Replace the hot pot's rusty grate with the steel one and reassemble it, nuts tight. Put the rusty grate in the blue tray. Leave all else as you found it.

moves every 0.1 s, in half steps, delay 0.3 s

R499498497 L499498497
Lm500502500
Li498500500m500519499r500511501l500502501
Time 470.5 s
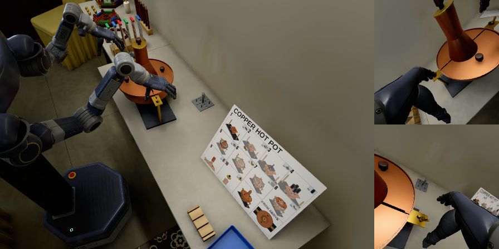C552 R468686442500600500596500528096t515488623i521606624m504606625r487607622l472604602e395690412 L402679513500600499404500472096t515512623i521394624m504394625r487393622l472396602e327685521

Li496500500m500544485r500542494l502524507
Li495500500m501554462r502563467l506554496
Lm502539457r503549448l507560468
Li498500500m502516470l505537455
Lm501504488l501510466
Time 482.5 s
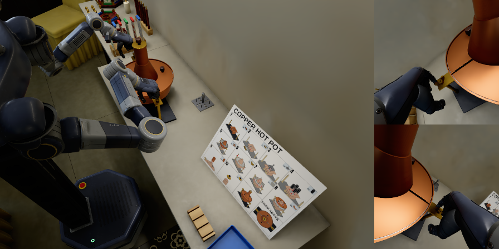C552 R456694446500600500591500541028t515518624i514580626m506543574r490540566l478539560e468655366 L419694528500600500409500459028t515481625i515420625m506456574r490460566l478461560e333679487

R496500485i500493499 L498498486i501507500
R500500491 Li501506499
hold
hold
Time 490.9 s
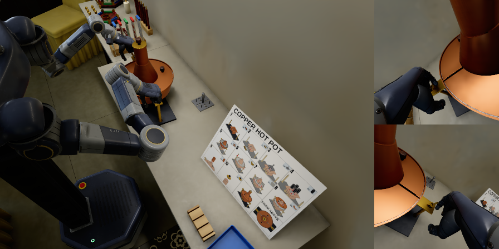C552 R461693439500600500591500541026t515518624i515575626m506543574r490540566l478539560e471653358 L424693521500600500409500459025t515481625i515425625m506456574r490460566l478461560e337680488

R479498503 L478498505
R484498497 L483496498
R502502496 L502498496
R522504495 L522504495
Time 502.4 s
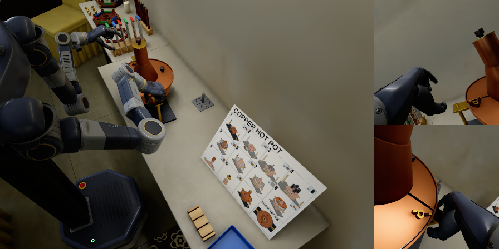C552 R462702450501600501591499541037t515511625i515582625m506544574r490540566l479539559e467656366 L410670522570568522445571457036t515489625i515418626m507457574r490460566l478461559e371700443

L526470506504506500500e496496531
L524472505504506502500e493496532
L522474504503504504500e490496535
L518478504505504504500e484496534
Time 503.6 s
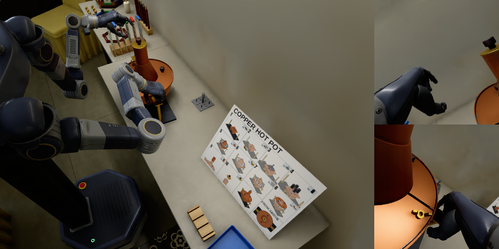C552 R462702450501600501591499541037t515511625i515582625m506544574r490540566l479539559e467656366 L425657527566573518434568467036t515489625i515418626m507457574r490460566l478461559e363697465

L495524502498500517500e463490518
L493528501497498516500e462490515
L490528502498498514500e463492511
L488530501498498514500e466492510
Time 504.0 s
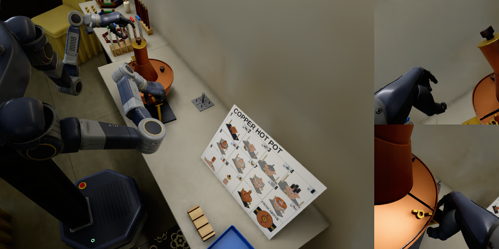C552 R462702450501600501591499541037t515511625i515582625m506544574r490540566l479539559e467656366 L425661529556581518426559468036t515489625i515418626m507457574r490460566l478461559e356695471

L488530501498498514500e467490509
L487528500498498514500e471490506
L485528499496498513500e473490505
L486526498497498512500e474492503
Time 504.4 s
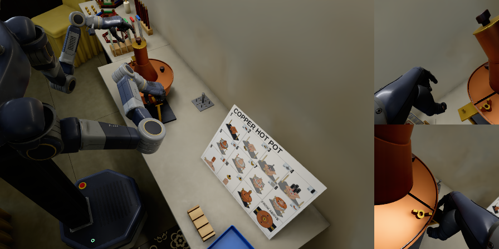C552 R462702450501600501591499541037t515511625i515582625m506544574r490540566l479539559e467656366 L423668530546587517420549466036t515489625i515418626m507457574r490460566l478461559e347693473

L487524498497498510500e477494502
L490520497498498508500e484494501
L490514497497498505500e487494500
L493510497498500504500e490496502
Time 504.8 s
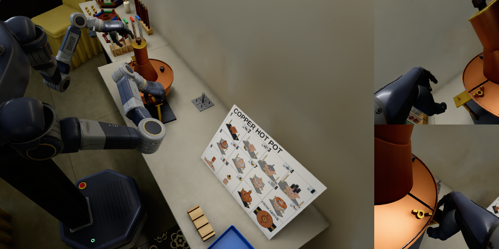C552 R462702450501600501591499541037t515511625i515582625m506544574r490540566l479539559e467656366 L420675530537592515416540463036t515489625i515418626m507457574r490460566l478461559e341691474

L495506497498500504500e494496504
hold
hold
hold
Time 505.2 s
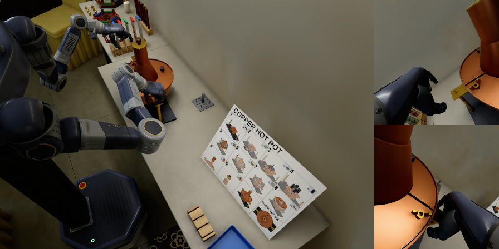C552 R462702450501600501591499541037t515511625i515582625m506544574r490540566l479539559e467656366 L418679530532594514415535462036t515489625i515418626m507457574r490460566l478461559e338691473

L508504493499500506500
L517512488497500512500
L526518484491500518500
L535522479490500522500
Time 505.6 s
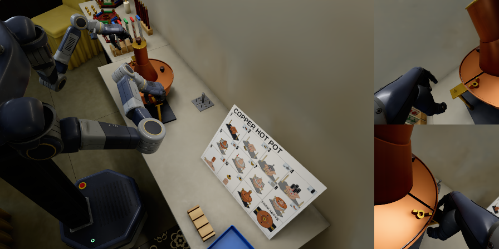C552 R462702450501600501591499541037t515511625i515582625m506544574r490540566l479539559e467656366 L417679530531594514414534461036t515489625i515418626m507457574r490460566l478461559e337690474

L537526478491500524500
L535528477491500524500
L528528483492500521500
L520530485493500514500
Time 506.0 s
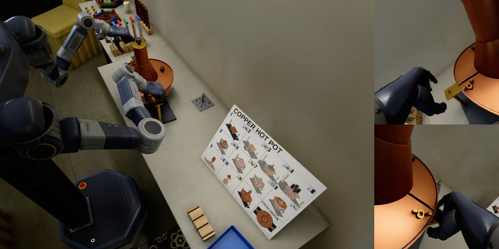C552 R462702450501600501591499541037t515511625i515582625m506544574r490540566l479539559e467656366 L422684527519598508411521460036t515489625i515418626m507457574r490460566l478461559e340687480

L511532490497500507500
L504534495498500504500
L502534496e495510487
L499532497
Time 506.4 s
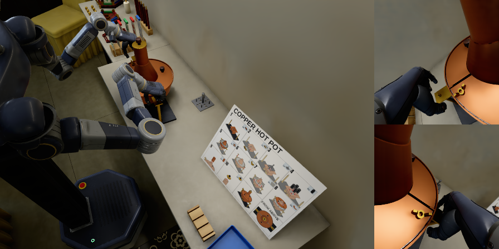C552 R462702450501600501591499541037t515511625i515582625m506544574r490540566l479539559e467656366 L428691523503600502409504459036t515489625i515418626m507457574r490460566l478461559e344684487

L498528499
L499522497
L499512497
hold
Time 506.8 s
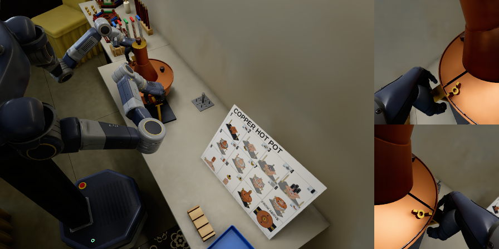C552 R462702450501600501591499541037t515511625i515582625m506544574r490540566l479539559e467656366 L429698523501600501409501459036t515489625i515418626m507457574r490460566l478461559e344686484

hold
hold
Lm499500500
Rt500504500i500496500 Lt500496500i500503500
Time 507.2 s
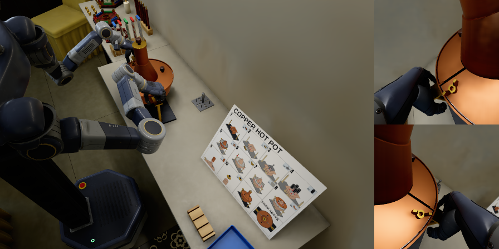C552 R462702450501600501591499541037t515511625i515582625m506544574r490540566l479539559e467656366 L429702523502600501409502459036t515489625i515418626m507457574r490460566l478461559e344688481

Ri500495500 Lt500495500i500504500
Rt500504500i500495500 Li500505500
Rt500504500i500495500 Lt500496500i500505500
Rt500504500i500495500 Lt500496500i500506500
Rt500504500i500495500 Lt500496500i500506500
Rt500504500i500495500 Lt500496500i500506500
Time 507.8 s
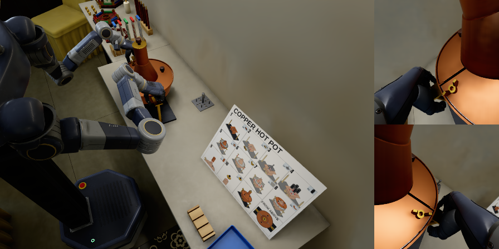C552 R462702450501600501591499541031t515515625i515578625m506544574r490540566l479539559e467656366 L429702523502600501409502459030t515485625i516422626m506457574r490460566l478461559e344688481

Rt500505500i500495500 Lt500496500i500507500
Rt500505500i500495500 Lt499495500i499507500
Rt500505500i500495500 Lt500495500i500507500
Rt500505500i500495500 Lt500495500i500507500
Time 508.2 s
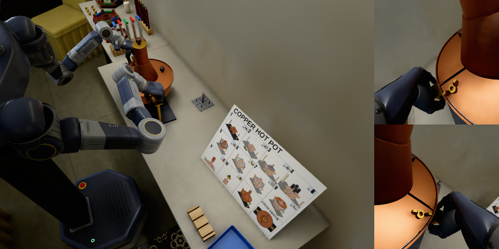C552 R462702450501600501591499541023t515520625i515572625m506544574r490540566l479539559e467656366 L429702523501600501409502459022t515480625i516429626m506457574r490460566l478461559e344688481

Rt500505500i500495500 Lt500495500i500503499
Rt500505500i500495500 Lt500495500
Rt500504499i500497499 Lt500496499i501509498
Rt501511497i502489497m500500498r500500498l500500498 Lt501488497i502516496m501500498r500500498l501500498
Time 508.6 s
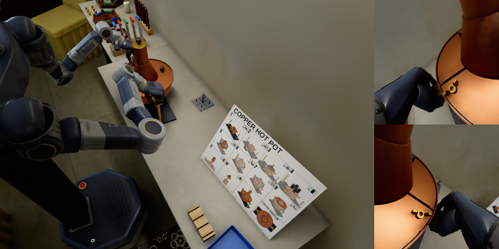C552 R462702450501600501591499541014t515526625i515566625m506544574r490540566l479539559e467656366 L429702523502600501409502459013t515475625i515435626m506457574r490460566l478461559e344688481

Rt501518494i503482494m500500497r500500497 Lt502481494i504523492m501500497r500500497
R499496497t501520493i503481493m500500497l501500497 L497496496t502479493i504524491m500500497r500500497l501500497
R499486497t502520493i503482493m500500497r500500497l501501497 L497488496i503521492m500500497r500500497
R499476497i503483494m500500497r500500497 L498478495t501481494m500500497r500500497l501500498
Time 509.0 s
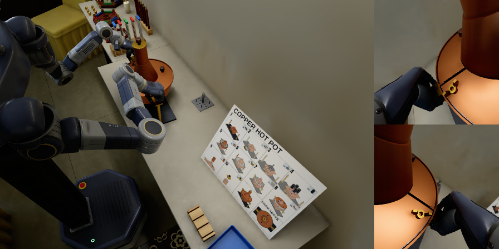C552 R462702450501600501591499541009t515529624i516562625m506544573r490540565l479539558e467656366 L429702523501600501409502459009t515472624i516438626m506456573r490460565l479461558e344688482

R499466497t502519494m500500497r500500497l500501498 L498466495m500500497r500500497l500500498
R497458496m500500497r500501497l500500498 L498456495
R495446496e507476508 L496454494m500500497r500499497l500500498
R497444496501500498500m500500497r500501497l500501498e507476508 L496444494
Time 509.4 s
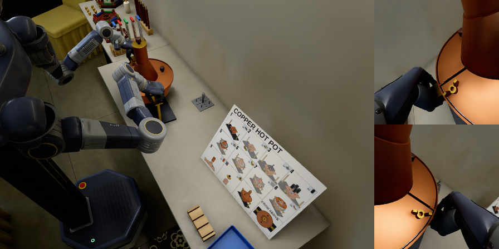C552 R462701451501600500591499541007t516530624i516561624m507544569r490540561l479540555e467656366 L429701523501600500409501459009t516472624i516440625m506456569r490460561l479461555e344687482

R497440496e506474510 L498434495m500500497r500499497l500499498
R498434495m500500497r500501498l500501498e509466509 L501428494
R501424485e513462502 L502424483
R507420468e515466487 L507420468i503520493m500499498r499499499l500499499
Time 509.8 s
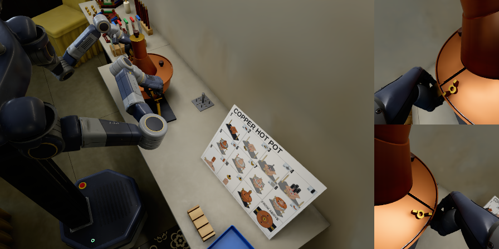C552 R462692450502600501591498541008t516530624i516561624m507544565r490541558l478541553e469652367 L429692523501600501409502459009t516472624i516440625m506456565r490459558l479461553e345684486

R517438437m500501499r500501499e518484453 L517436437
R526462410e519498423 L526460410
R530482397e516508403 L531480395
R530490397e509508398 L531490395
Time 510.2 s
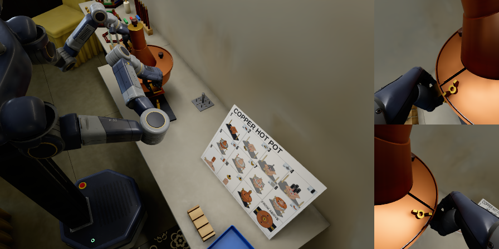C552 R463677446502600501591498541008t516530624i516561624m507544563r490542556l478541551e471646367 L431678519502600501409502459009t515472624i516440625m506456563r490458556l478459551e347677495

R529492398e499510395 L529492398
R526492399e489512393 L528492400
R526492399e480512386 L529490398
R529492398e469512385 L530490397
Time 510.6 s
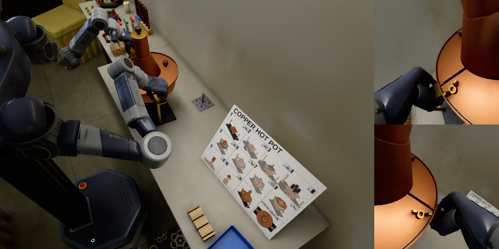C552 R470675425502600501591498541008t515530624i516561624m507545563r490543556l478541551e474647346 L438676497501600501409502459009t515472624i516440625m507455562r490458556l478459551e355677496

R530492397e456512388 L530490397
R529492399e446514392 L529490399t503479493r500499499l500499500
R528492400e436512398 L529490399
R528490400e428510405 L528492400
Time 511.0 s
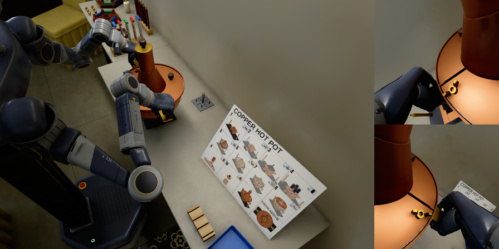C552 R477675403502600501591498541008t515530624i516561624m507545563r490543556l478541551e469650322 L445676476501600501409502459009t515472624i516440625m507455562r490458556l478459551e368675497

R528490400e421512415 L528492400
R527492402e418508425 L528492400
R527490402e418508436 L528490400
R527492402e420508450 L528492400
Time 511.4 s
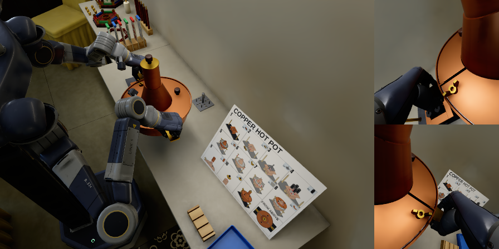C552 R485675381502600501591498541008t516530624i516561624m507545563r490543556l478541551e454653298 L452676454501600501409502459009t516472624i516440625m507455562r490457556l478458551e387672493

R525502406e423510461 L526502404
R524516414e429518472 L525518412
R515546441e440532491 L516548439
R505574471e448544506 L506574470
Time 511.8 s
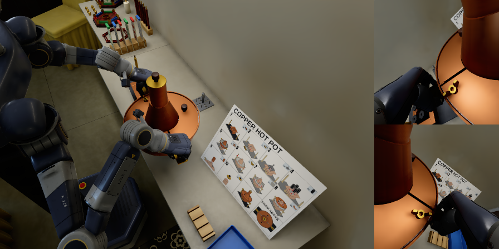C552 R492676359502600501591498541008t516530624i516561624m507545563r490543556l478541551e435656284 L459676432501600502409502459009t516472624i516440625m507455562r490457556l478458551e406667482

R496590494e455550516 L499590493
R494592504e461548521 L496592503
R495586506e468540520 L494586504
R496576505e473532520 L495576502
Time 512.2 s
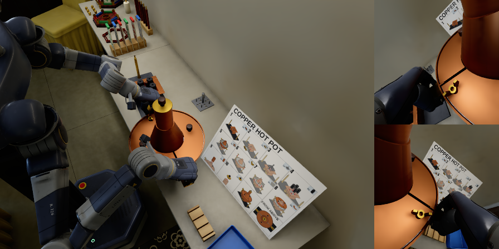C552 R496690346501600501591498541008t515530624i516561624m507545563r490543556l478541551e420663282 L463691419501600502409502459009t516472624i516440625m507455562r490457556l478458551e410670473

R495564502e479524516 L496562500
R495552502e485520513 L496550500
R495536502e493514510 L496538500
R496522505e497508507 L496526503
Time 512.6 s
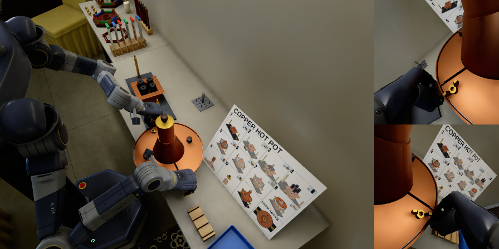C552 R496711347501600501591498541008t516530624i516561624m507545563r490543556l478541551e411673287 L463711420501600501409501459009t516472624i516440625m507455562r490457556l478458551e400679474

R496512505e499506506 L496514503
R495508502e500504504 L496508500
R496504500e501502503 L494504499
R495502502e504502502 L496502500
